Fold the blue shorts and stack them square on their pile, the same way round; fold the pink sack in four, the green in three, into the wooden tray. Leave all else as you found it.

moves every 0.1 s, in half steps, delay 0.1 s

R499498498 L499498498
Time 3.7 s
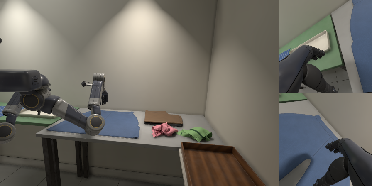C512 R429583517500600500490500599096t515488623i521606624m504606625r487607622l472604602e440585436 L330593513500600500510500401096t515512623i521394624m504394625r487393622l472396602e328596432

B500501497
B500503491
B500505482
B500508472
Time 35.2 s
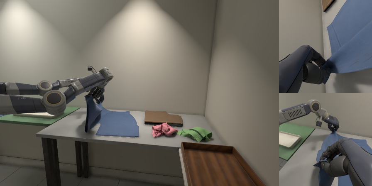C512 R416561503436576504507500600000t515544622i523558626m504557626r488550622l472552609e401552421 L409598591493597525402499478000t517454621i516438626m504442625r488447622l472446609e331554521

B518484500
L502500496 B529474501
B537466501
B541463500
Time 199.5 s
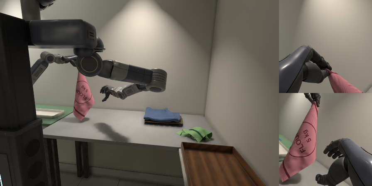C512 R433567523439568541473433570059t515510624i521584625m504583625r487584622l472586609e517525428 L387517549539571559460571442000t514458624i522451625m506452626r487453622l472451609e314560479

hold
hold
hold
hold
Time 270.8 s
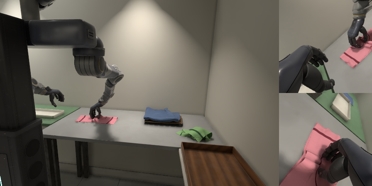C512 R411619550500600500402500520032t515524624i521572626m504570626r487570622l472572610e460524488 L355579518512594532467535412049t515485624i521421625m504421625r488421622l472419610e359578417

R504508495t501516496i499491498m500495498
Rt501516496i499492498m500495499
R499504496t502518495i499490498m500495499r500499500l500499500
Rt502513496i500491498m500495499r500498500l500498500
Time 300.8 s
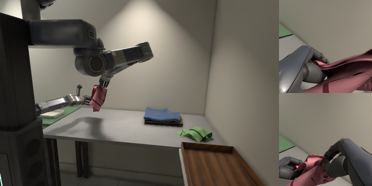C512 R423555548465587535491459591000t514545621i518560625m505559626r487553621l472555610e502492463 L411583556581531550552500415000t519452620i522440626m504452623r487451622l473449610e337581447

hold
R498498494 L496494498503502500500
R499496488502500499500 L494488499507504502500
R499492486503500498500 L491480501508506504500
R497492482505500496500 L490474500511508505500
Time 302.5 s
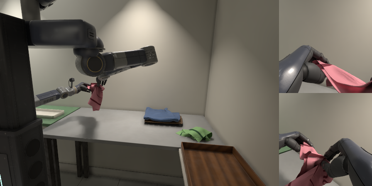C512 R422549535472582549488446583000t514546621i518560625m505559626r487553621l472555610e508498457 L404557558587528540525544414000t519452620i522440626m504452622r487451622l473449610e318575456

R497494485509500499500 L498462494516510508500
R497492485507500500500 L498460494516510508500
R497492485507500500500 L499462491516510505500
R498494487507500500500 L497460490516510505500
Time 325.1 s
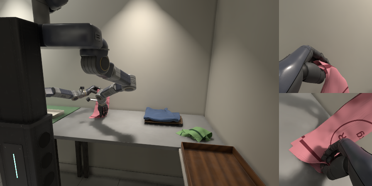C512 R420619561500600501484499599007t516539622i521559624m504563624r487561622l472563609e482538490 L412576600589537526496564423000t519452620i522440626m504452622r487451622l473449610e329556502

Rt500501501i500502501m500501501
Rt501507498i500499500m500500501
Rt501510497i500497499m500499500
Rt502516494i499493498m500496499r500499500
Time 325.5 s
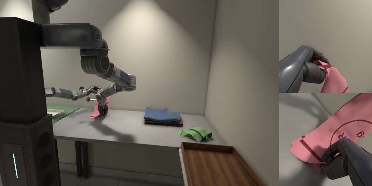C512 R420619561500600501484499599003t516543621i521559623m504562624r487560622l472562609e482538490 L412576600589537526496564423000t519452620i522440626m504452622r487451622l473449610e329556502

R501506494i499493498
Rt502519491i499488496m500495499r500499500l500499500
R501508494t502519490m500495498r500499500
Rt503522488i500485494m500494498r500498500l500498500
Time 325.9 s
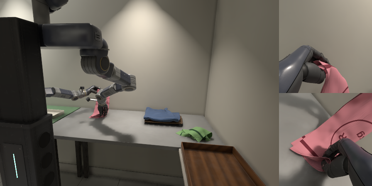C512 R419619561500600501484499599000t515547620i520559624m504558623r487559622l472561609e482538490 L412576600589537526496564423000t519452620i522440626m504452622r487451622l473449610e329556502

Ri500484494
Rt504521488i499483494m501495499l501498500
Rt504521488m501494498r500499500
R501508494i499483493r500498500l500498500
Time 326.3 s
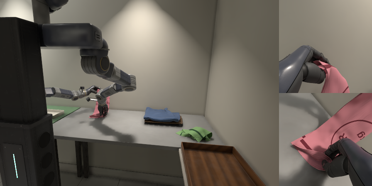C512 R419619561499600501484499599000t515548620i520558624m504557623r487557621l473559609e482538490 L412576600589537526496564423000t519452620i522440626m504452622r487451622l473449610e329556502

Rt505522487i500482493m500494498
hold
Rt504523487
R500508493m501494498r500499500l500499500
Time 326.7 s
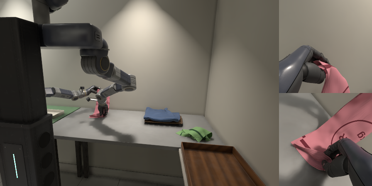C512 R420619562500600501484499599000t515549620i522557624m504557624r487555621l472557609e482538490 L413576600589537526496564423000t519452620i522440626m504452622r487451622l473449610e329556502

hold
Rt504523487i498482493m500493498
Rm500493497
R498508494l500499500
Rt504524486i496482492m501492497r500499500
hold
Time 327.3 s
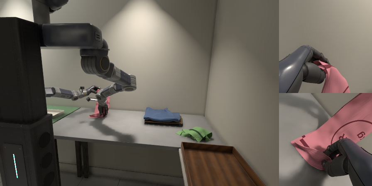C512 R420619561500600501484499599000t516549620i524556625m504557624r487554621l472556609e482538489 L413576600589537526496564423000t519452620i522440626m504452622r487451622l473449610e329556502

hold
Rl501499500
hold
R501508494 L499500498
R501506492500500503500 L499504498498500501500
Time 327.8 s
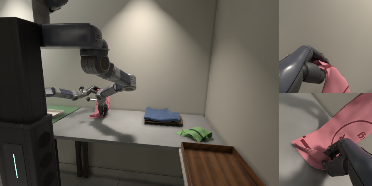C512 R419619561500600501484499599000t515549620i522557625m504556624r487553621l473555609e482538490 L412576600589537526496564423000t519452620i522440626m504452622r487451622l473449610e329556502

R500504490501500504500 L499510498496500501500
R501500487502498506500 L499514498494498502500
R499496486505498506500 L500518497492498503500
R501492484507498510500 L499522496491500504500
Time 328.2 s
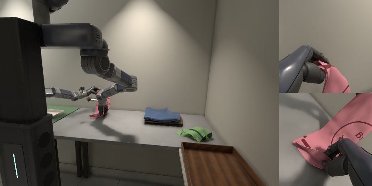C512 R420619560495600503483496599000t515549620i522557625m504556624r487553621l473555609e485539487 L412579600588540525496560420000t519452620i522440626m504452622r487451622l473449610e329556502

R500490483507496512500r500499500 L498524497491500504500
R500490483505496511500t504524486 L496526498491498504500
R500490483505498511500 L499526498491498504500
R500492483507498512500 L499528498491498504500
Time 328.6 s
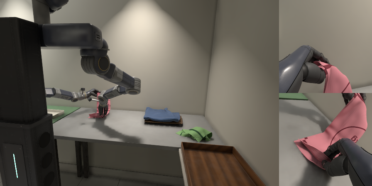C512 R419617557487599507482490598000t515549620i522557625m504556624r487552621l473555609e490542481 L412586600587544523495554416000t519452620i522440626m504452622r487451622l473449610e330555503

R499494481507496512500 L498526497491498504500
R499496481508496511500i498481492 L498526497492500503500
R499498481508496511500 L496526498492500503500
R499498481507496512500m500492496 L498526497491498501500
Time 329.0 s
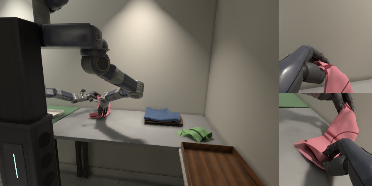C512 R419616553478597512480483597000t516551620i528551623m505557624r487552621l473555609e494547474 L411592600586548521494548413000t519452620i522440626m504452622r487451622l473449610e332555503

R497496480507496512500t504523486i492488494m500491496l500499500 L498526497491498504500
R499496478505496511500e512514472 L498526497491500504500
R499498478507496510500e510514473 L499526498492500503500
R499500478508496511500i495486493e508516470 L500528497492498503500
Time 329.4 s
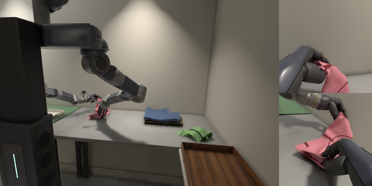C512 R418615549468593517479476595000t514552619i524553624m504557625r487552621l473554609e497550466 L411599600584551518494542409000t519452620i522440626m504452622r487451622l473449610e334554504

R496500478507496512500i495485493 L498524497494498502500
R497498480504496509500t506522487 L498520497494500502500
R498498484505498506500 L498516497
R499500488504498505500i502482492 L499510496497500502500
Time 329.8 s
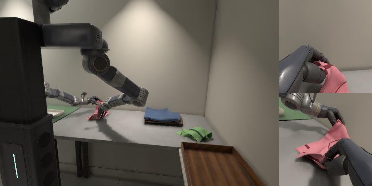C512 R418615545462590519478471593000t510552619i517555625m503560626r487552621l473554609e498554460 L411603600584553516493538408000t519452620i522440626m504452622r487451622l473449610e337554505

R499500491502498503500 L498508497
hold
Rr500499500
Rm501487494
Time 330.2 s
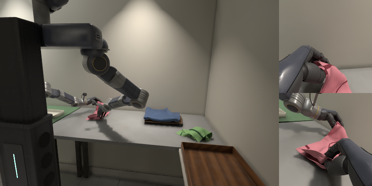C512 R418615545460590520478470593000t510552619i520554625m503560626r487552621l473554609e498555458 L411605600583553516493537407000t519452620i522440626m504452622r487451622l473449610e338554505

hold
R499498498
Lt500479488i497523490m500502498r500499500l500499500
Lt498493496i498512495m500494501r500492501l500495500
Lt496513503i497498499m500486503r500485500l499484501
Lt495522504i496492499m500483503l500486500
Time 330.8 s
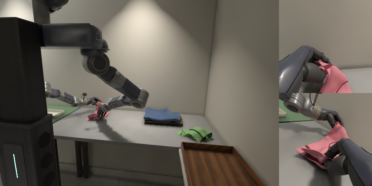C512 R417615545460590520478470593000t510552619i520554625m503560626r487551621l473554609e498554458 L411605600583553516493537407000t519452620i524440626m504449622r487446622l473445610e338554505

Lt496525504i498492499m500484502l501492499
Lt498514502r500494500l500494499
Lt500504500i500498500m500497500
Lt501499500m500501500l500497500
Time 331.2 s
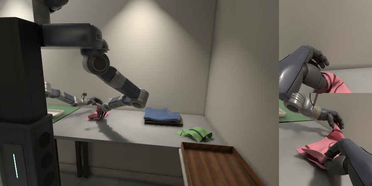C512 R417615545460590520478470593000t510552619i520554625m503560626r487551621l473554609e498554458 L411605600583554516493537407029t514475624i521432625m504431625r487433622l472431609e338554505

hold
hold
hold
L494496495
L485494493t500501500i500499500m500499500r500499500l500499500
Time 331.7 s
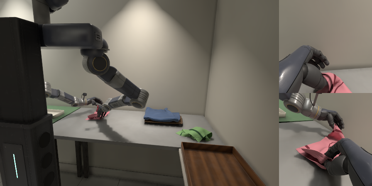C512 R417615545460590520478470593000t510552619i520554625m503560626r487551621l473554609e498554458 L411605600583553516493537407026t515474624i521432625m504433625r487432622l473430609e337554505

L474494492
L466492488t500502500i500498500m500498500r500498500l500498500
L459490485i500499500
L457490482t500502500i500498500m500498500r500498500l500498500
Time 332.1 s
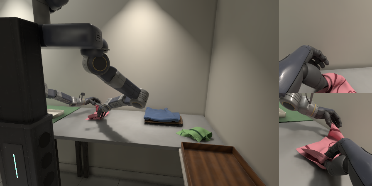C512 R417615545460590520478470593000t510552619i520554625m503560626r487551621l473554609e498554458 L405604598583554516494537407029t515475624i521431625m504431625r487431622l473429609e329555503

L457490479
L459490475t500502500i500498500m500498500r500498500l500498500
L464490474
L467488472501500502500t500502500i500499500m500498500r500498500l500498500
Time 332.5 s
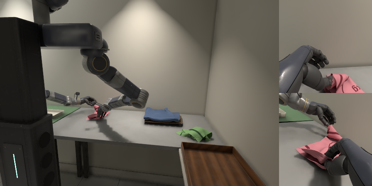C512 R417615545460590520478470593000t510552619i520554625m503560626r487551621l473554609e498554459 L395602593583553516494537407034t515477624i521429625m504429625r487428622l472426609e318556497

L469488471504498505500i500499500
L468486466506494508500t500502500i500499500m500498500r500498500l500498500
L472486461509492513500i500499500m500499500l500499500
L472486458513492518500t500502500i500499500m500499500l500499500
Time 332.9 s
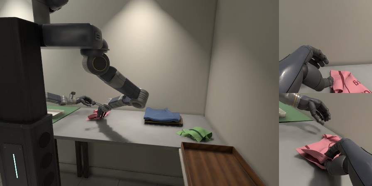C512 R417615545460590520478470593000t510552619i520554625m503560626r487551621l473554609e498554459 L388599586579558522495541409037t515479624i521427625m504427625r487426622l472424609e308558488

L474486457514490522500i500499500
L475486456515490524500i500498500m500499500r500499500l500499500
L479486454516490525500m500499500l500499500
L479486454514488527500t501501500m500498500r500498500l500498500
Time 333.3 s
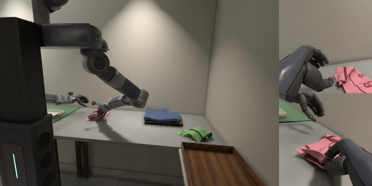C512 R417615545460590520478470593000t510552619i520554625m503560626r487551621l473554609e498554459 L383597578567567533494549413039t514480624i521426625m504426625r487425622l472424609e301562475

L480488453513490525500
L483490453512492523500t500502500i500499500l500498500
L487492455509492523500m500499500
L491494454508494521500i500499500r500499500
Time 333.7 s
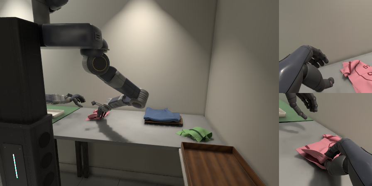C512 R417615545460590520478470593000t510552619i520554625m503560626r487551621l473554609e498554459 L378595569550574545491556418042t515482624i521425625m504424625r487424622l472422609e299565464

L494496455506496518500
L495500456501500514500
L497504458499502513500
L499508458499504513500t500501500i500499500
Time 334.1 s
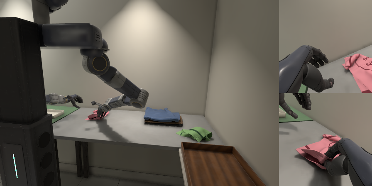C512 R417615545460590520478470593000t510552619i520554625m503560626r487551621l473554609e498554459 L376595559539578548485557419043t515482624i521424625m504424625r487423622l472421609e297565457

L504512458498508514500
L507516458496510515500
L509518459495512514500
L511522457494514512500m500499500r500499500l500499500e472470523
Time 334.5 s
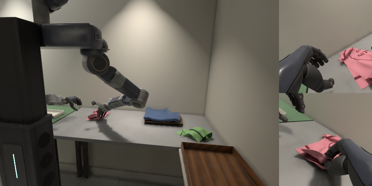C512 R417615545461590520478470593000t510552619i520554625m503560626r487551621l473554609e498554459 L377598550534583545475553419044t515483624i521423625m504424625r487423622l472421609e292561456

L514524458491516511500e472466530
L515524459491518511500e479468533
L516522464491516509500e485474531
L515520469493514508500e490478530
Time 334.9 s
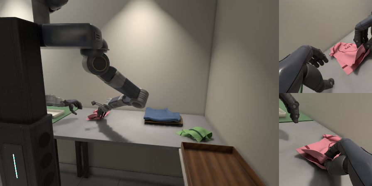C512 R417615545461590520478470593000t510552619i520554625m503560626r487551621l473554609e498554459 L380604541531588536461546420045t515483624i521423625m504423625r487422622l472420609e288555462

L512516476495510506500
L508510484495506504500
L503504490497504502500
hold
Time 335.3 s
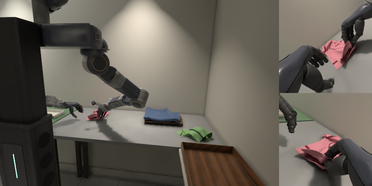C512 R417615545461590520478470593000t510552619i520554625m503560626r487551621l473554609e498554459 L382607537530591530454541421045t515483624i521423625m504423625r487422622l472420609e287552466

hold
hold
R500498500503502500500
R500500500504502499500
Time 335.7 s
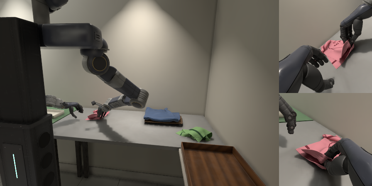C512 R417615545461589521479469593000t510552619i520554625m503560626r487551621l473554609e498555458 L382607537530591530454541421045t515483624i521423625m504423625r487422622l472420609e286552466

R497500500507504500500
R497500502510504500500
R495500504512506499500
R496500505512508499500
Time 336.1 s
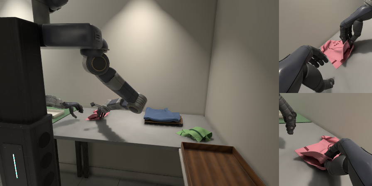C512 R417615546462588528481463591000t510552619i520554625m503560626r487551621l473554609e493562452 L382607537530591530454541421045t515483624i521423625m504423625r487422622l472420609e286552466

R495500504514508499500
R495500504514506499500
R495500504513506498500
R496500505513508498500
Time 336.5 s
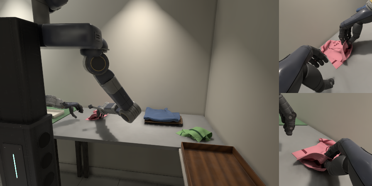C512 R416615548465585539486454587000t510552619i520554625m503560626r487551621l473554609e484571443 L382607537530591530454541421045t515483624i521423625m504423625r487422622l472420609e286552466

R495500504514508499500
R495500504514508499500
R496500505514508499500
R496502505514506499500
